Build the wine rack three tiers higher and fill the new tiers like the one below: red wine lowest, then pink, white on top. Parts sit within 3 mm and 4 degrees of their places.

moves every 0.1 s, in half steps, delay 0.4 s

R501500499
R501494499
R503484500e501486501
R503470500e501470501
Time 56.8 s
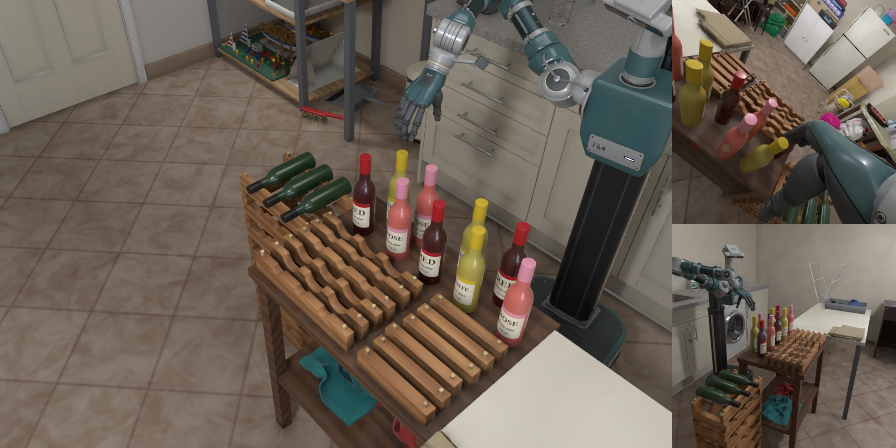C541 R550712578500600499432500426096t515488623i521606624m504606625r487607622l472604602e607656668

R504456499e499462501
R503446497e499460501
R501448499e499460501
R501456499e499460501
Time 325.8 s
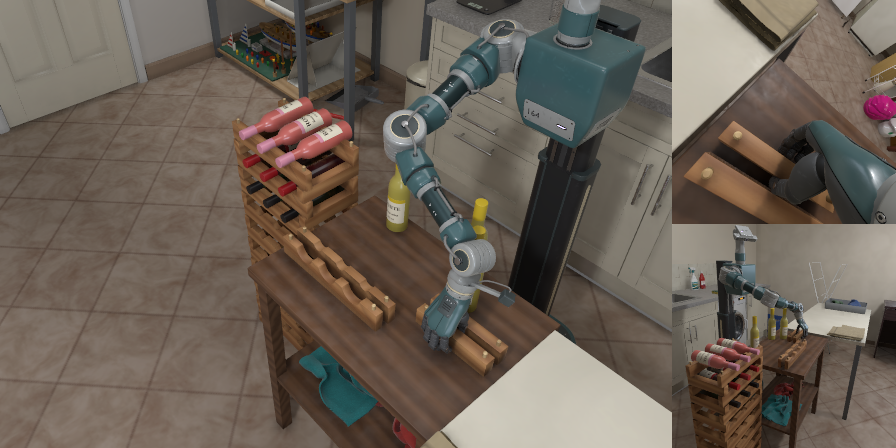C541 R561777465525595521429532437030t515525625i522570626m504570625r488573621l472575609e535696544

Rm500490496
hold
hold
R503474500
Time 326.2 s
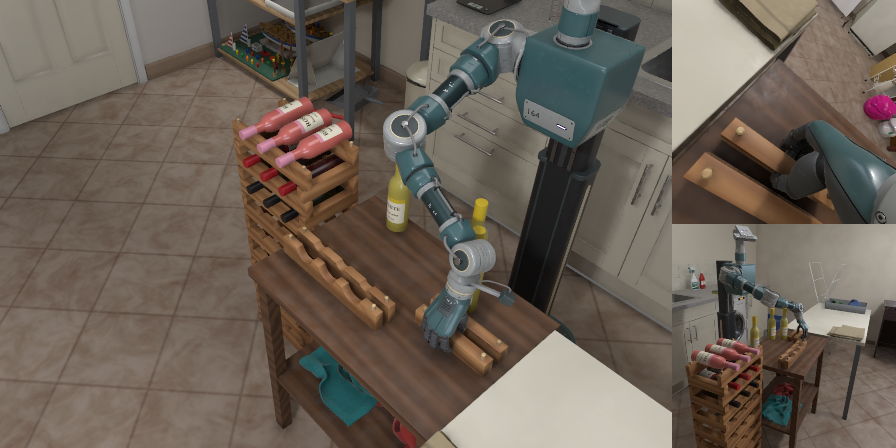C541 R561777465525595521429532437024t516529625i523568626m504567624r488573621l472575609e535696544

R501450501
R496432510500496500500e475460511
R486428525500490500500e463454526
R463428545499484501500e449456551
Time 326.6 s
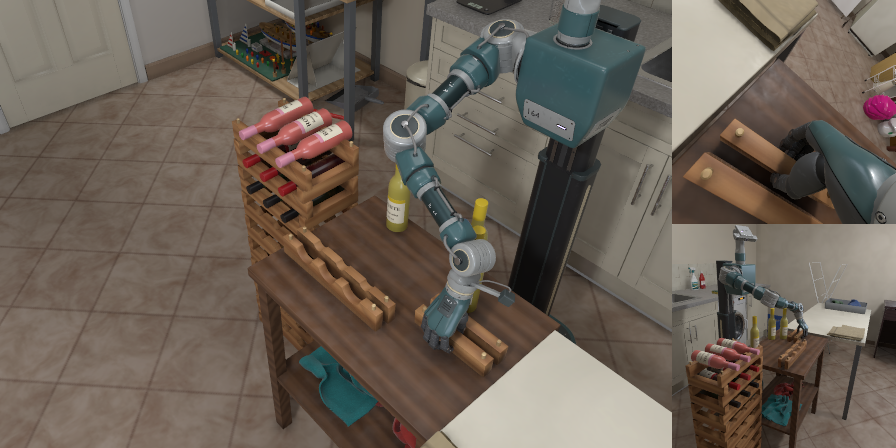C541 R561777465524595521429532437024t515529625i524568625m504567624r488573621l472575609e535696544

R446438562500478500500e442458572
R434452572500474500500e444462585
R427462574500472500500e449468593
R424468574500472500500e456470598
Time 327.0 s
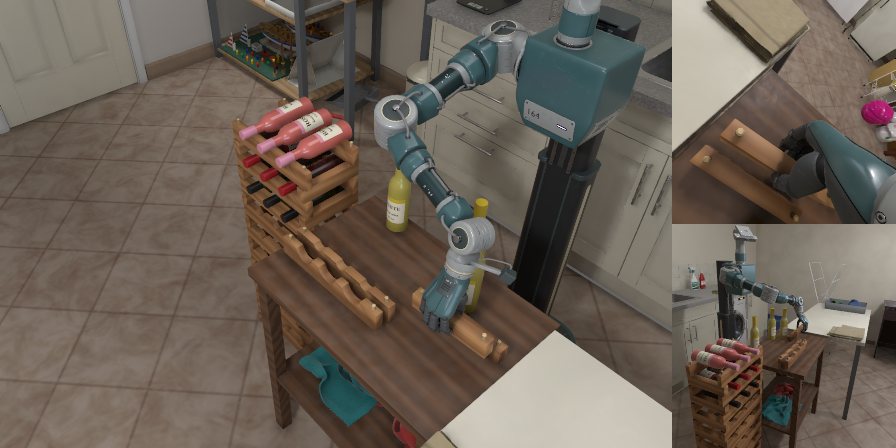C541 R558762468523595522432532434024t515529625i524568625m504567624r488573621l473575609e530689547

R424472574500472500500e465474598
R424476574500472500500e473480598
R424480577500472500500e480480596
R425480578500472500500
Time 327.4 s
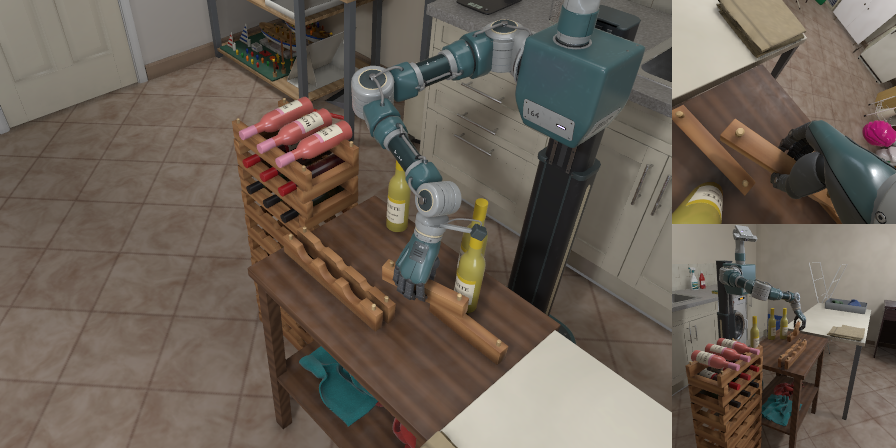C541 R543753484518595525446531422024t515529625i524568625m504567624r488573621l473575609e518680565

R428480581500470500500
R431480584499470501500
R435478588499468501500
R441478591500468500500e510486586
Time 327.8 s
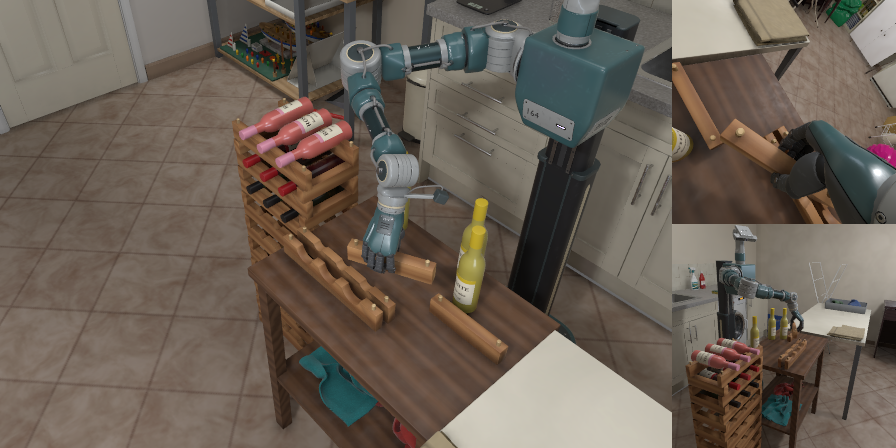C541 R525748501512595527464530412024t515529625i524568625m504567624r488573621l473575609e512675586

R446476593500466500500e516486586
R452478596500466500500e520492582
R458478599499466501500e524492581
R465478603499464501500
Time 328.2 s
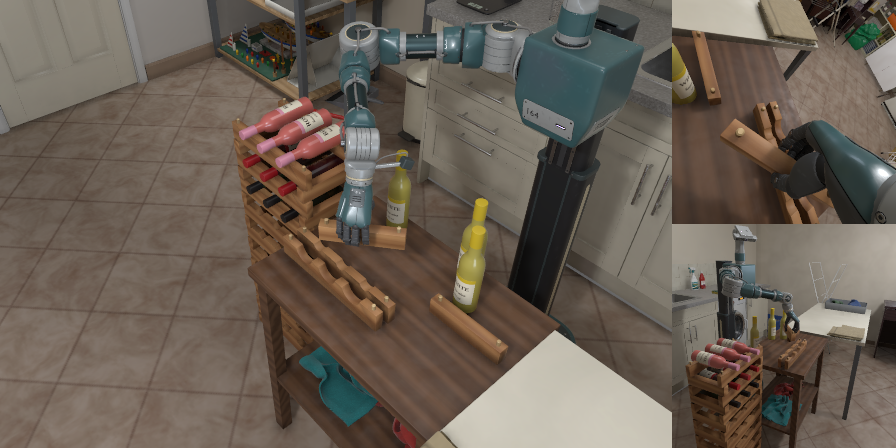C541 R510744519506596528484529405024t515529625i524568625m504567624r488573621l473575609e512673607

R472474605500464500500
R479476606500464500500
R485476609500464500500
R489478610500462500500
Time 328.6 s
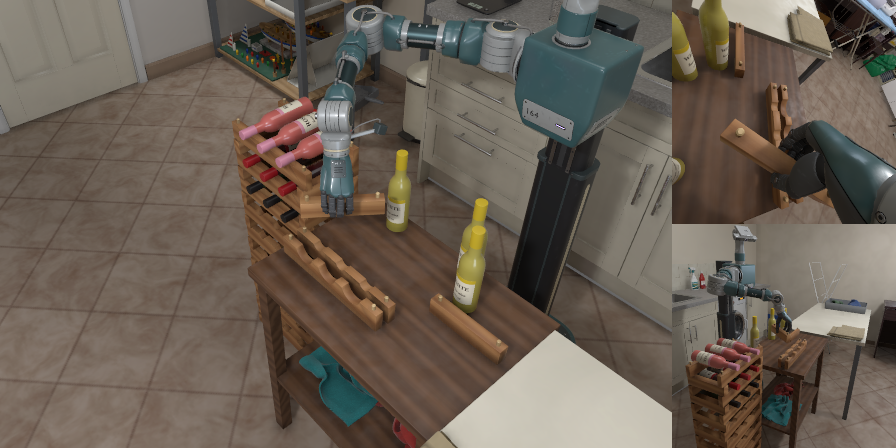C541 R499739541498596527508527404024t515529625i524568625m504567624r488573621l472575609e516670625

R492478610500462500500
R492480610500464500500
R492482605499464499500
R493488592500468497500
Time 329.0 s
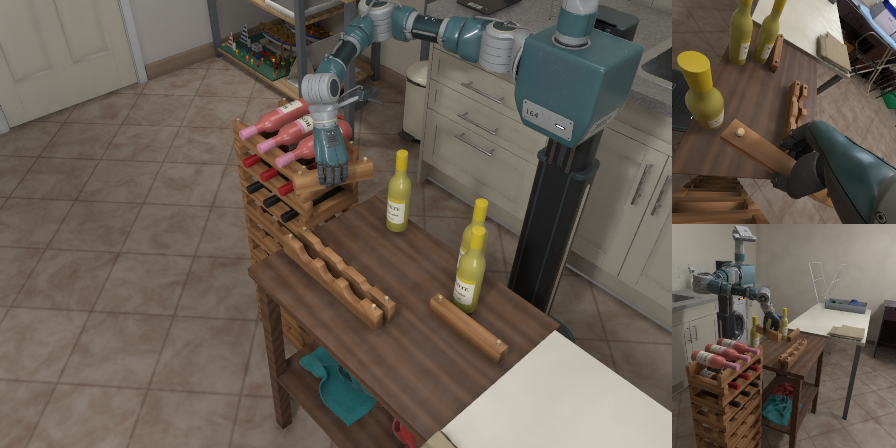C541 R494734564491596525533526409024t515529625i524568625m504567624r488573621l472575609e524670642

R495496574501474499500
R497510545501482501500
R500522520501490501500
R503516506
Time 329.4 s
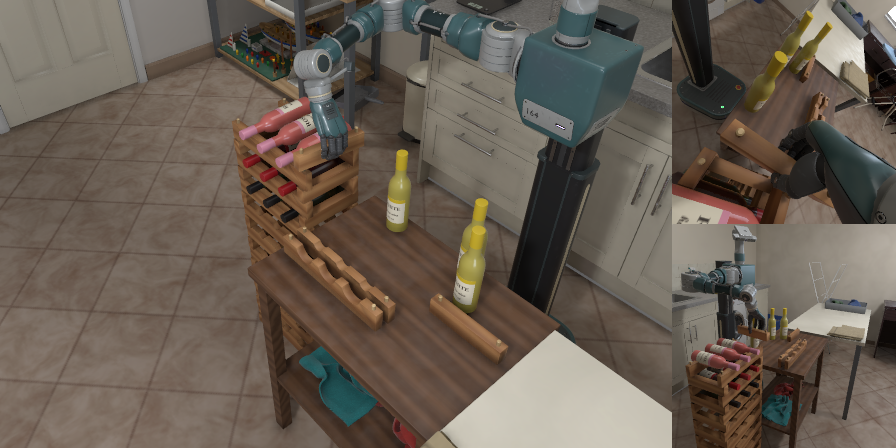C541 R492731587485597520557525421024t515529625i524568625m504567624r488573621l473575609e534669654

R503504500
hold
hold
hold
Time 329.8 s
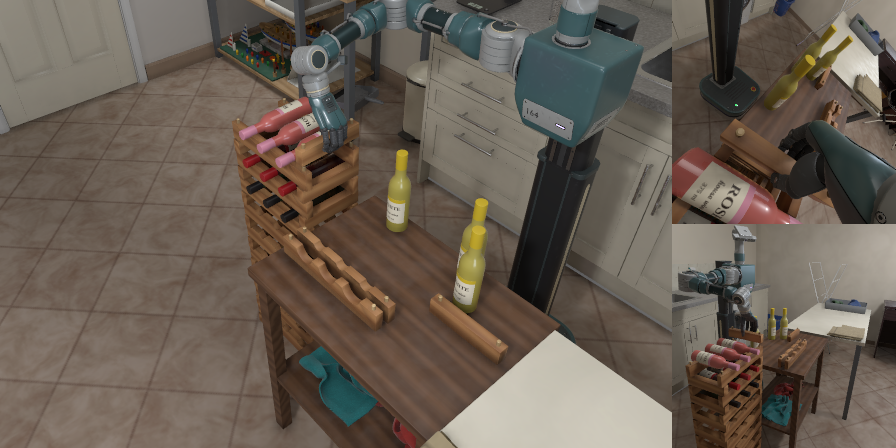C541 R491734596483597519565525428024t515529625i524568625m504567624r488573621l472575609e538669658

hold
hold
hold
R503498497
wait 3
R503500500
R503504500499502499500
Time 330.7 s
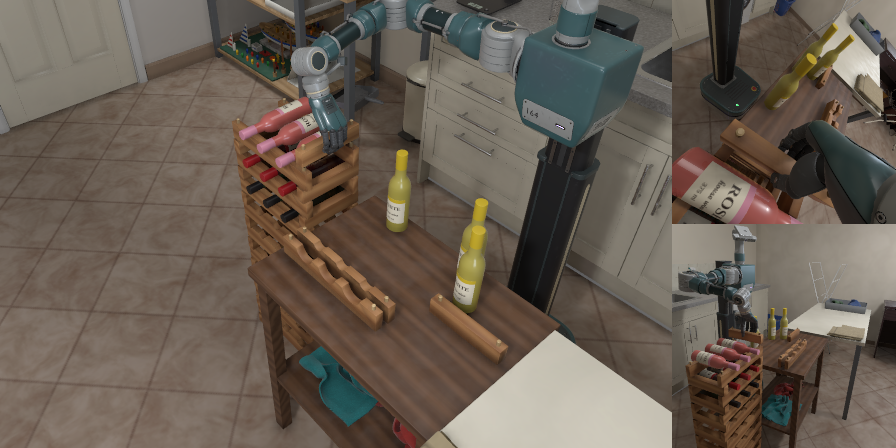C541 R491734596483597519565526428024t515529625i524568625m504567624r488573621l472575609e537669658

R503508500497504497500
R503510500
R503510500
R503508500
R503508500499502501500
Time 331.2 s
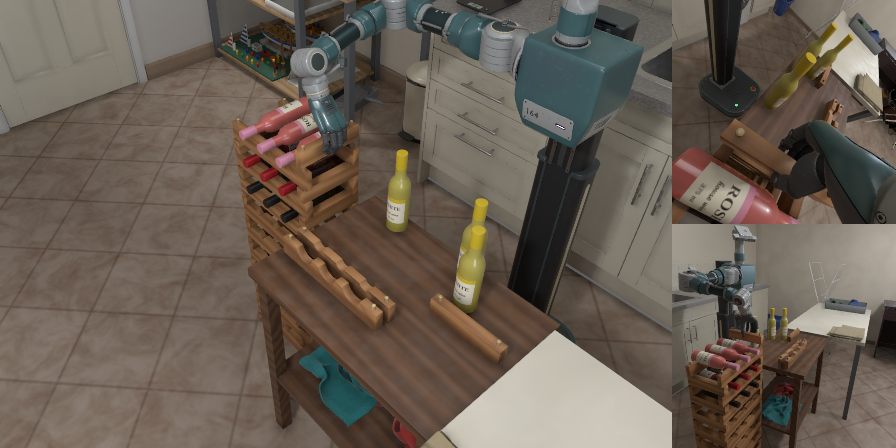C541 R491735596484597518564525428024t515529625i524568625m504567624r488573621l472575609e537669658

R503510500
R503510500
R504508499
R504506499
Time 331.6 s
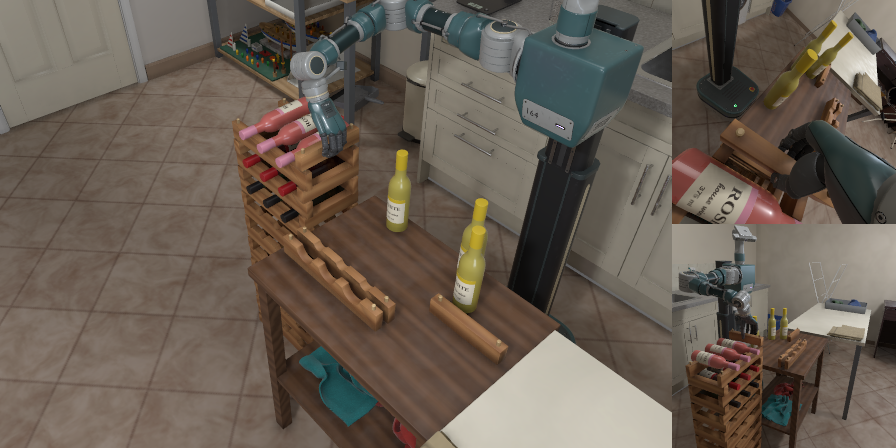C541 R490737596484597518564524427024t515529625i524568625m504567624r488573621l472575609e537669657

R503506500
hold
hold
R503500500
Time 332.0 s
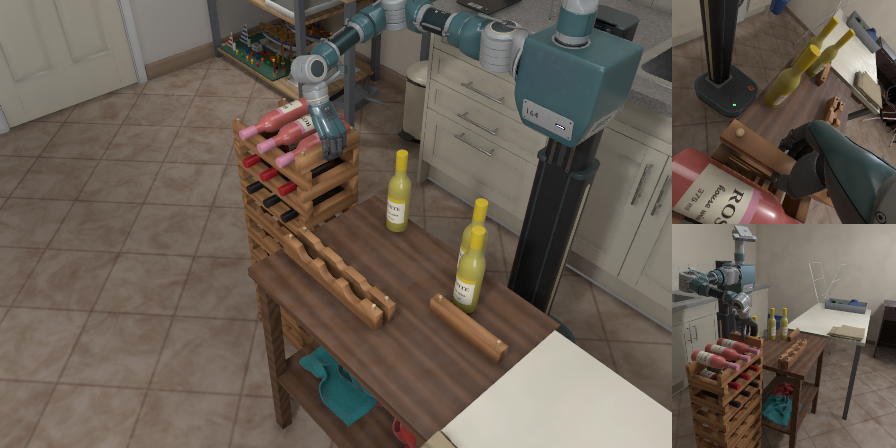C541 R491740596484597517563524426024t515529625i524568625m504567624r488573621l472575609e537669657

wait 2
Rt500512497i499495499m500494498
Rt500501500i500499500m500499500
Rt500499500i500501500m500501500r500501500l500501500
Rt500499500i500502500m500502500r500502500l500502500
R503500500t500499500i500503500m500502500r500503500l500503500
Rt500498500i500503500m500503500r500504500l500504500
Rt500492499i500506500m500507500r500506500l500506500
Rt500493499i498504500r500504500l500503500
Rt500496499i498501500m500503501r500501500l501500500
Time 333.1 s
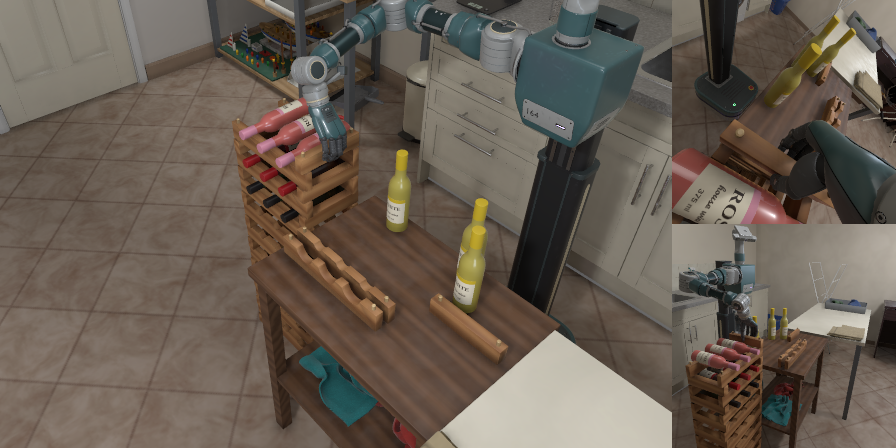C541 R490740596484597517563524426028t515526625i524569625m503569624r488574621l472576609e537669657

Rm500499501r500497500l500497500
Ri499499500r500496500l500496500
Rr500496500l500496500
Rr500497500
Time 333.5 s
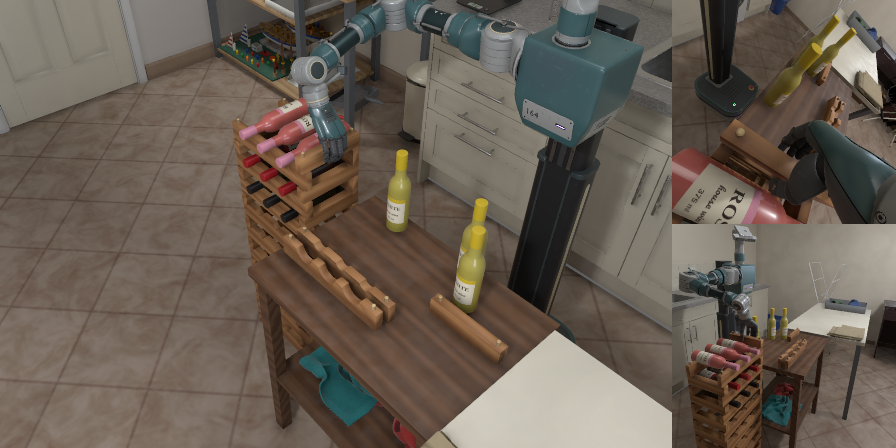C541 R491740596484597517563524426041t515520625i523575625m503576625r488580621l472581609e537669657

Rl500499500
hold
R503488500t500499500i500501500m501501500r500501500l500501500
R504466499
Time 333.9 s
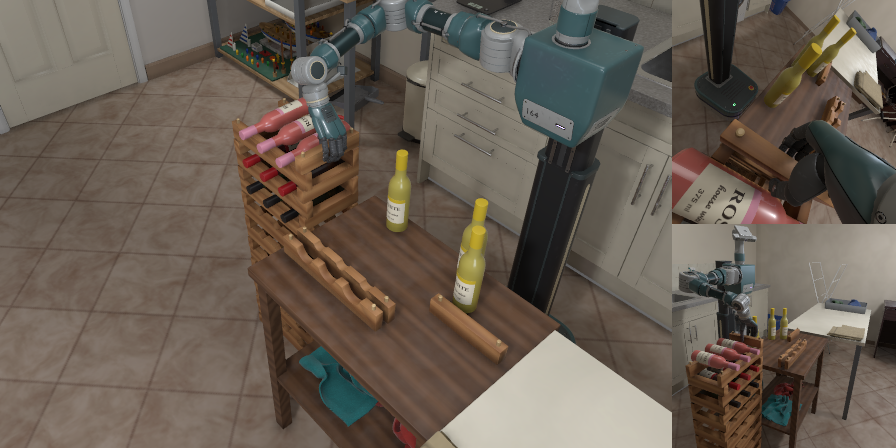C541 R491740596484597517563524426039t515520624i521574625m503574625r488575622l473577609e537669657

R504450493500502500500m500501500
R499450482501506499500
R491458458503510497500
R484472425504516496500
R479484402504522496500
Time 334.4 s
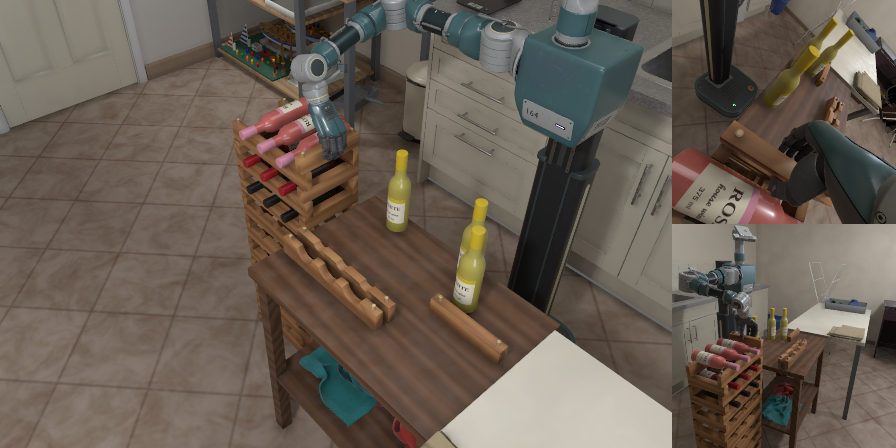C541 R490737596484597517563524426040t515519624i521574625m504575626r488575622l473577609e537669658

R479494391503524494500
R480500390503524494500
R483504390503524494500
R483508390503524494500e452484410
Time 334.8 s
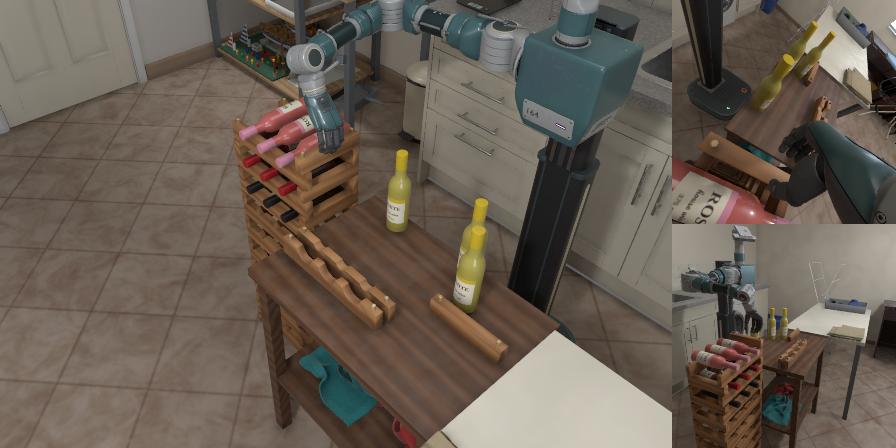C541 R489729587487597520558523422041t515519624i521574625m504575626r488575622l473577609e532669653

R480510390503524494500
R480508390501524496500
R486514390501524496500
R488512390501526496500
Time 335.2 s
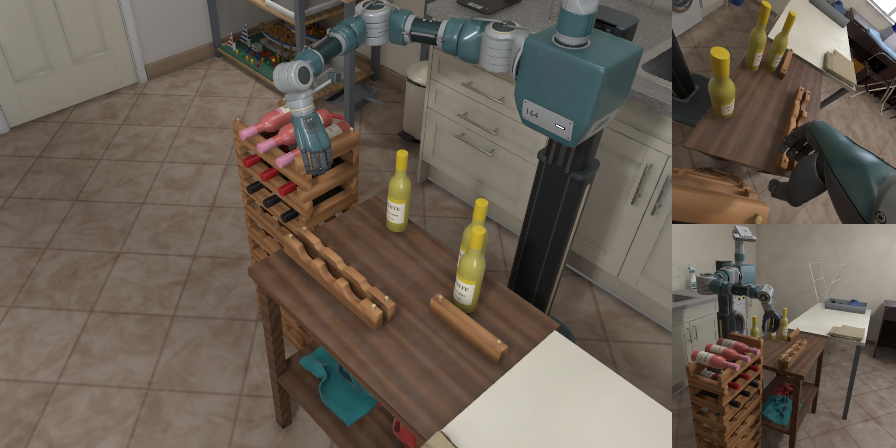C541 R484728563497597524544523413041t515519624i521574625m504575626r488575622l473577609e521671635

R497512390501526496500
R505512390501528496500e493508405
R515510391503530497500e500500412
R529508394501530499500e501502419
